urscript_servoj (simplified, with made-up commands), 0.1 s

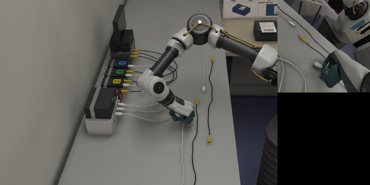R joints -14 109 91 -46 93 41, 336 -403 866, -1 -1 -100, -71 70 0, 0, tips 18 37 106, 19 52 108, 6 43 71, -10 41 62, -22 40 56. Torso joints 193. Base. Camera 1089 275 1815, -49 -61 -62, -74 67 -8
servoj([-0.2414, 1.9051, 1.5923, -0.8078, 1.6166, 0.7193])
rq_move(255)
set_thumb([0.018, 0.037, 0.106])
set_index([0.019, 0.052, 0.108])
set_middle([0.006, 0.043, 0.071])
set_ring([-0.010, 0.041, 0.062])
set_little([-0.022, 0.040, 0.056])
set_torso([0.193])
set_base([0.000, 0.000, 0.0000])

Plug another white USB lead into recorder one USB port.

servoj([-0.2466, 1.9772, 1.5183, -0.8634, 1.7431, 0.4435])
set_thumb([0.018, 0.041, 0.105])
set_index([0.020, 0.049, 0.106])
set_middle([0.006, 0.044, 0.071])
set_ring([-0.010, 0.041, 0.063])
set_little([-0.021, 0.040, 0.056])
set_base([0.000, 0.000, 0.0002])
